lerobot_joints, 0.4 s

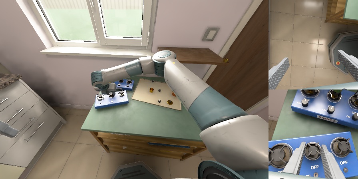R joints 93 2 -104 91 -115 82 106, 654 86 844, 45 -9 -89, -21 -98 -1, 40. L joints 0 88 30 134 110 -113 47, 331 466 1025, 0 0 -100, 0 -100 0, 128. Torso joints 628. Base. Head -10 43. Camera 135 -11 1358, 72 -12 -69, -17 -99 0
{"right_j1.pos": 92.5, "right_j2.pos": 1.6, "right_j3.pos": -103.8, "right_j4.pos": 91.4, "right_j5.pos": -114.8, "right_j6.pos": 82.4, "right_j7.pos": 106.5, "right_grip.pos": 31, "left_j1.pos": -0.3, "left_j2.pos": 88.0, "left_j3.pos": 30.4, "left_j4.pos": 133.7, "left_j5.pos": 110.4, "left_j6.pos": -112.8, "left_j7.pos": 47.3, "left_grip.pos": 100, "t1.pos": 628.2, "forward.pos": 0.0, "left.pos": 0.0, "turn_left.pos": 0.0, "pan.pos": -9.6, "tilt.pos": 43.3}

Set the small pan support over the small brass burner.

{"right_j1.pos": 92.6, "right_j2.pos": 1.9, "right_j3.pos": -103.7, "right_j4.pos": 91.5, "right_j5.pos": -114.4, "right_j6.pos": 82.5, "right_j7.pos": 106.1, "right_grip.pos": 24, "left_j1.pos": -0.2, "left_j2.pos": 88.0, "left_j3.pos": 30.5, "left_j4.pos": 133.8, "left_j5.pos": 110.5, "left_j6.pos": -112.9, "left_j7.pos": 47.4, "left_grip.pos": 100, "t1.pos": 628.0, "forward.pos": 0.0, "left.pos": 0.0, "turn_left.pos": 0.0, "pan.pos": -9.6, "tilt.pos": 43.3}
